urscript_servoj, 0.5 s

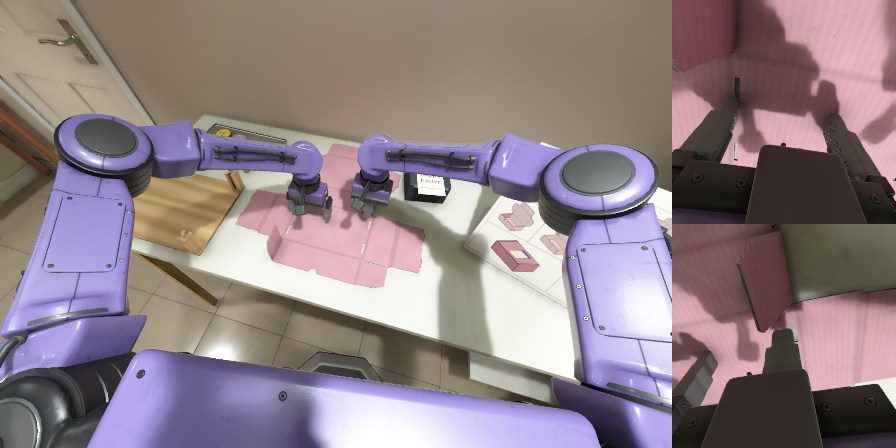R joints 105 9 56 76 -44 -76 88, 547 -28 47, 1 0 -100, -17 -98 0, 0. L joints 106 24 50 85 -51 -69 60, 546 137 15, 0 0 -100, -17 -99 0, 94. Torso joints 713. Base. Head 7 56. Camera 118 9 617, 55 7 -83, 12 -99 0
servoj([1.8309, 0.1618, 0.9761, 1.3188, -0.7762, -1.3312, 1.5317]) # right
rq_move(255) # right
servoj([1.8498, 0.4190, 0.8666, 1.4868, -0.8868, -1.2104, 1.0390]) # left
rq_move(1) # left
set_torso([0.713])
set_base([0.000, 0.000, 0.0000])
set_head([0.1252, 0.9836])

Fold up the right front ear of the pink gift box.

servoj([1.9932, 0.3913, 0.8930, 1.8572, -0.9572, -1.1817, 1.7422]) # right
rq_move(254) # right
servoj([1.8366, 0.4119, 0.8611, 1.4780, -0.8961, -1.2029, 1.0366]) # left
rq_move(0) # left
set_base([0.000, 0.000, 0.0001])
